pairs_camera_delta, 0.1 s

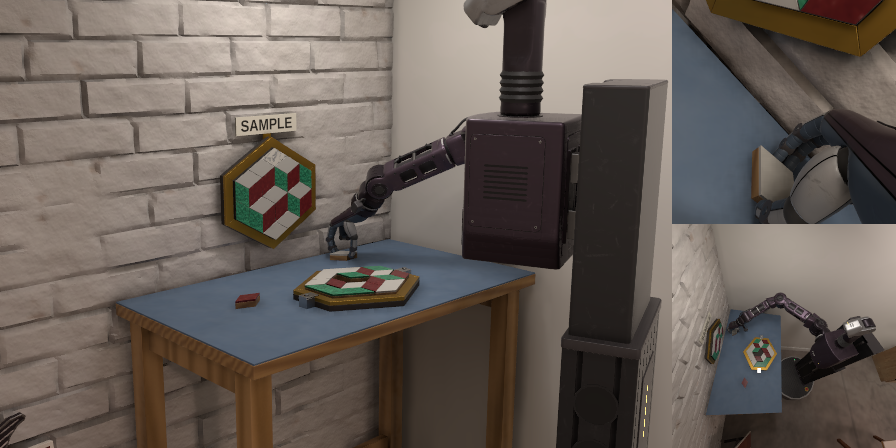R 16 66 1938, 0 98 21, -78 -14 61, 35, tips 12 14 104, 20 61 105, 5 62 105, -8 34 55, -18 33 50. Base. Camera 494, 0 -98 -21

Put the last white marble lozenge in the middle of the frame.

position x=+0 y=-20 z=-6 rotation rx=-0.1 ry=-1.3 rz=-1.3 grip=-17 thumb thumb_x=+1 thumb_y=+8 thumb_z=-1 index index_x=+0 index_y=-1 index_z=+0 middle middle_x=+0 middle_y=-2 middle_z=-1 ring ring_x=+0 ring_y=+0 ring_z=-3 little little_x=+0 little_y=+0 little_z=-2 | base forward=+0 left=+0 turn_left=+0.0
